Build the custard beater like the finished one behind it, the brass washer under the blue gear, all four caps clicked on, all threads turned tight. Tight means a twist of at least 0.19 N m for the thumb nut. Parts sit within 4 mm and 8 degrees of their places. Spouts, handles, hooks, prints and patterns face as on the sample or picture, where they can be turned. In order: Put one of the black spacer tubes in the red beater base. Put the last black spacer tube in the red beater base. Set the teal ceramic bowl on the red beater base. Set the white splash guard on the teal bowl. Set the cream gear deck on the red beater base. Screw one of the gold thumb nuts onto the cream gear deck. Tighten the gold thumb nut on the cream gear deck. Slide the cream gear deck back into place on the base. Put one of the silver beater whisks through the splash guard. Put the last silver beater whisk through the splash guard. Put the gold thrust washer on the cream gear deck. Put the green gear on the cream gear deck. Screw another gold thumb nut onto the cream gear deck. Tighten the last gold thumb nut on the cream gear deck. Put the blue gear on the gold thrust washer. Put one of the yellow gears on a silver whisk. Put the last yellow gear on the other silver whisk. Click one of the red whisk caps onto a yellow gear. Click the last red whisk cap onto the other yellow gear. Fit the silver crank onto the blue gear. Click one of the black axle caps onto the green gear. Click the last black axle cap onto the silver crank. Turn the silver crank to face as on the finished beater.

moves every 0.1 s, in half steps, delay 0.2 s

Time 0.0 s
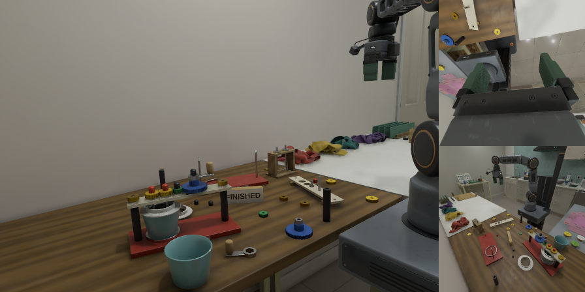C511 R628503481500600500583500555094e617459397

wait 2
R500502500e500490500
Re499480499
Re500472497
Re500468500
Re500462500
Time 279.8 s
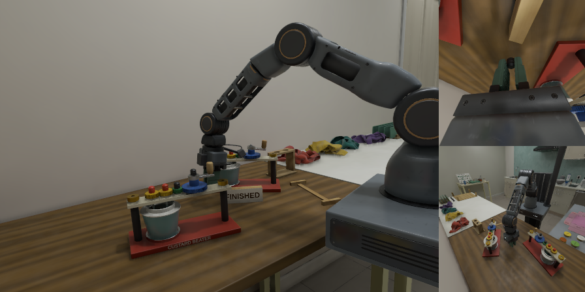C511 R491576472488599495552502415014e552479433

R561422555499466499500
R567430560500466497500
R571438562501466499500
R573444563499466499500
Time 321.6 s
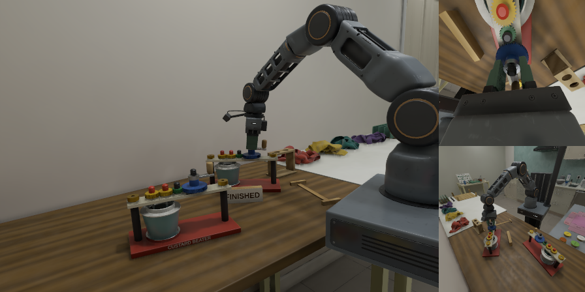C511 R528557505490599501512500599029e574468442

R500500500
hold
hold
hold
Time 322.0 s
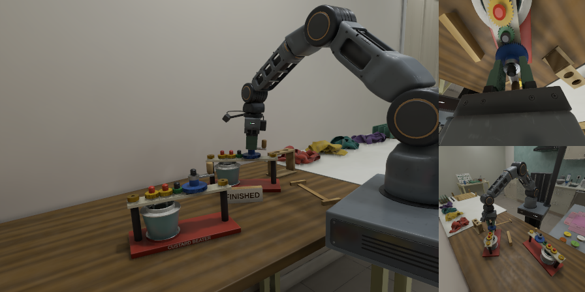C511 R528557505491600501516500599029e574468442

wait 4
R503500500
hold
hold
R500500500
hold
hold
R500500500500500500510
R500500500500500500509
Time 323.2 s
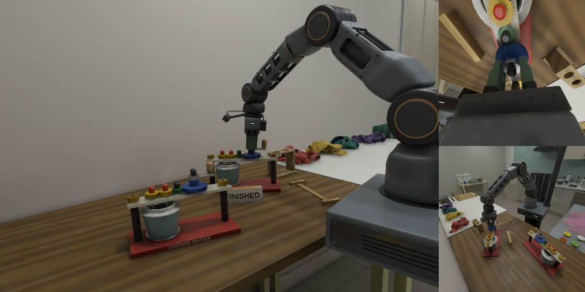C511 R528557505491600501516500599029e574468442

hold
hold
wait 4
R500478500
R501454499500500500507
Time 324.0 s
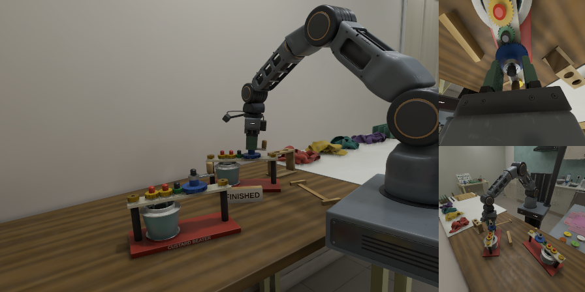C511 R528557505491600501516500599038e574468442

R505432494
R511422485
R516420477
R520428469
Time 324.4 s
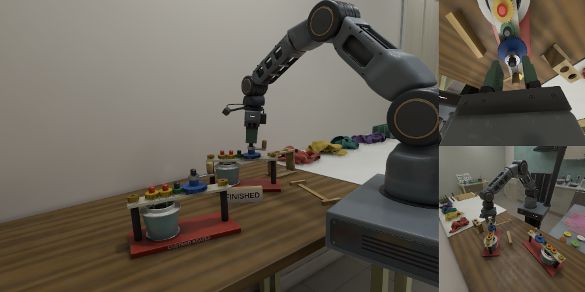C511 R528549505491600501516500599038e576465440

R518446474
R513466480
R507484490
hold
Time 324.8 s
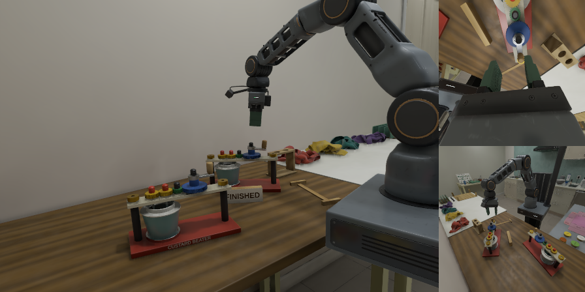C511 R532534499491600502516500599045e581457432

hold
hold
R489490503
R471484509500500503500
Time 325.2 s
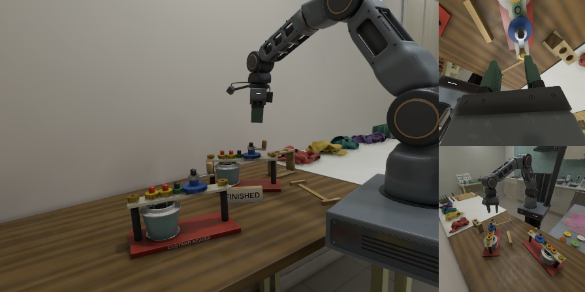C511 R532532498491600501516500599045e582456430

R444494517502498507500
R422512524502498510500
R411528527501498511500
R408538527501498511500
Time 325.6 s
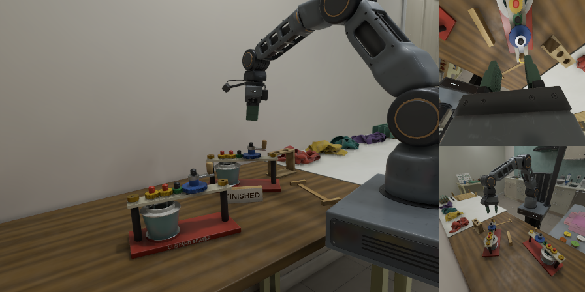C511 R527530500489599502515500599045e579458432

R412544526501498511500
R412548526503498511500
R415554526503498511500
R419558524502498510500
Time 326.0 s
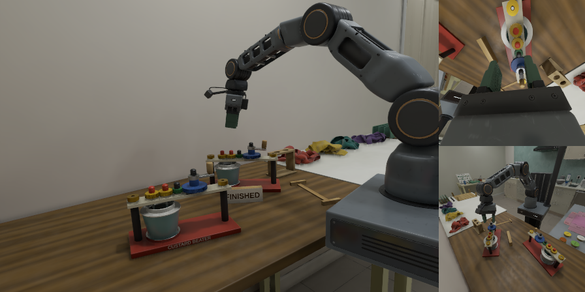C511 R508537505482598502514501599045e569469440

R432560522502500510500
R446560516502500507500
R468550509
R485540505500498503500
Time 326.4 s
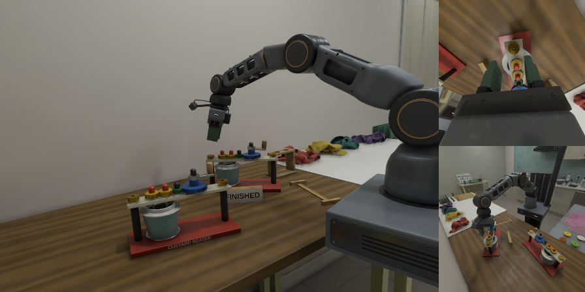C511 R491549510475597503513501599045e559485446

R497522503
R501508501501500501500
hold
hold
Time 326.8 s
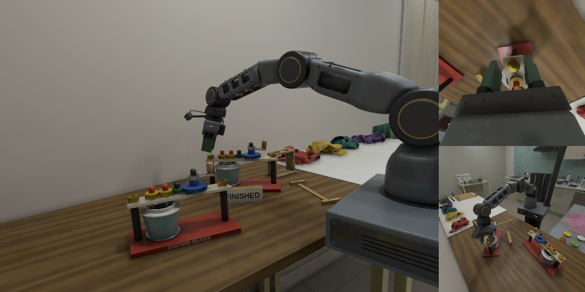C511 R487558511473596502512501599045e556492448

R500512500
R500526500
R500530500
R500526500
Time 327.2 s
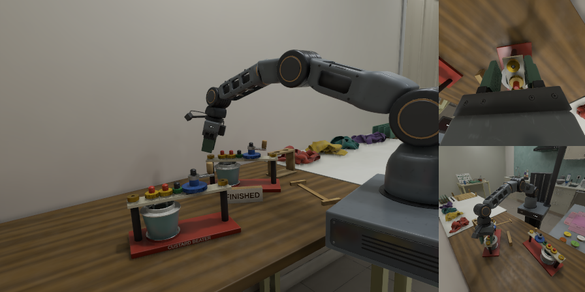C511 R487558511473596503512500599045e557492448

hold
hold
R500500500
R500500500500500500473
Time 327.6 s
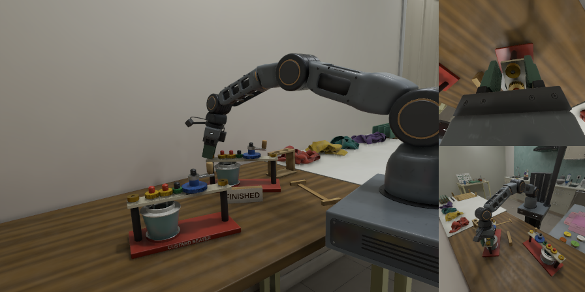C511 R487564511473596503512500599045e556494449

hold
hold
hold
hold
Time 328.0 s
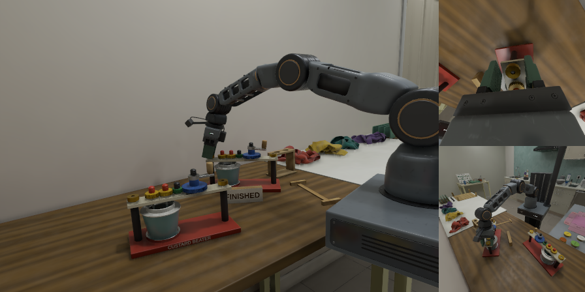C511 R487564511473596503512500599044e556494449

hold
hold
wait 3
R501500501500514500500
R500500503500526500500
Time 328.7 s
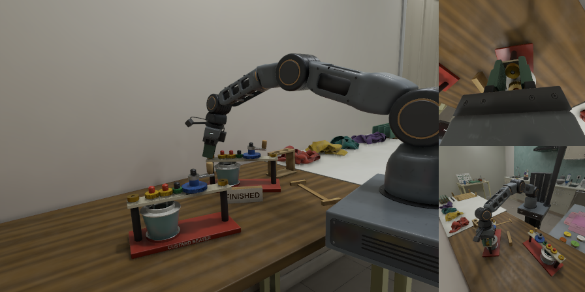C511 R487564511473596503512500599027e556494449

R501500501500522500500
hold
R500500500
R500500500500504500500
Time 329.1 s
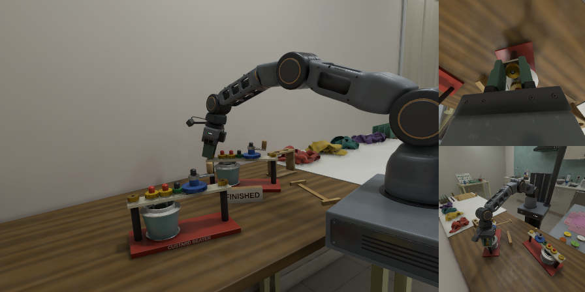C511 R487564511474596506523500597027e556493448

hold
hold
R500500500500502500513
hold
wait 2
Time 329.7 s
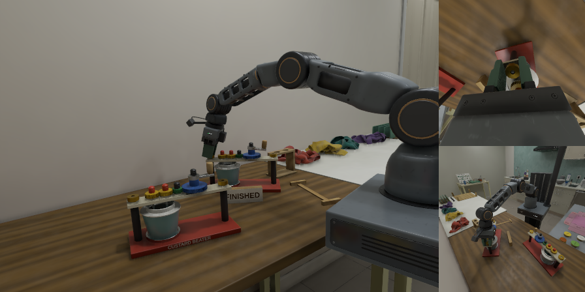C511 R487564511474596506524500597027e556493448

hold
hold
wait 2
R500474500
R504448498500500500511
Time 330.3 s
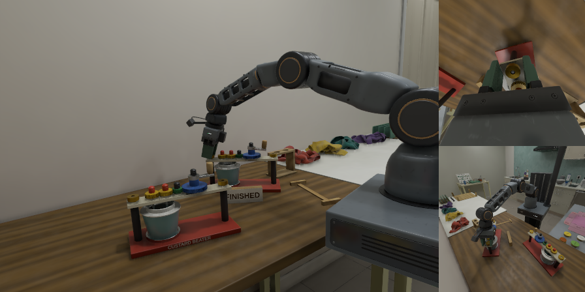C511 R487564511474596507524500597040e556493448

R525428493
R552426487498500496500
R576428482497500494500
R590434478498500493500
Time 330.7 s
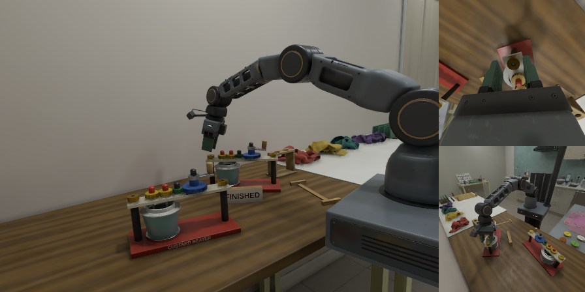C511 R489555511474596507524500597045e558487447

R598442475498500493500
R599450474497500492500
R598462475497500492500
R591474477497500492500
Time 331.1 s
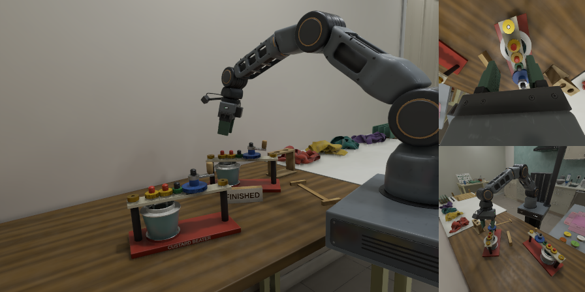C511 R506541507478597506525500597051e569469440

R570494482498500493500
R546510488
R521514495
R507506498
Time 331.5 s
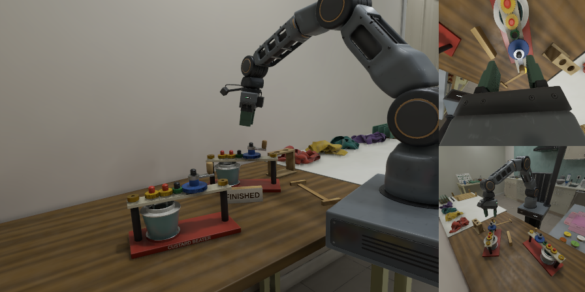C511 R525535502482598504525500597051e579459434

hold
hold
hold
hold
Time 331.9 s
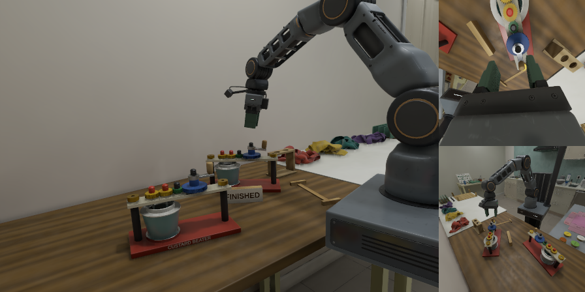C511 R527536501483598504525500597051e580458433

hold
hold
hold
hold
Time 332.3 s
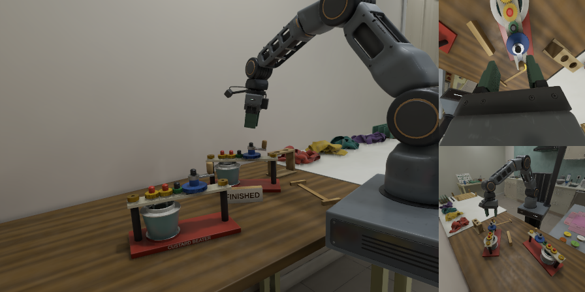C511 R527537501483598504525500597051e580458433

hold
hold
hold
hold
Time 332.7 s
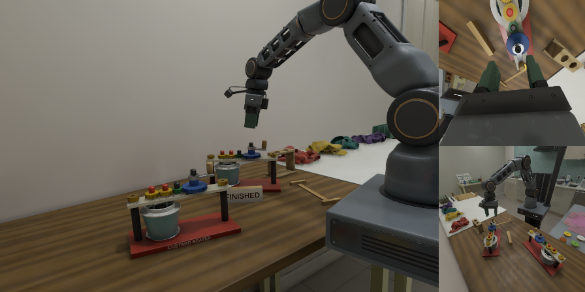C511 R527537501483598504525500597051e580458433

done
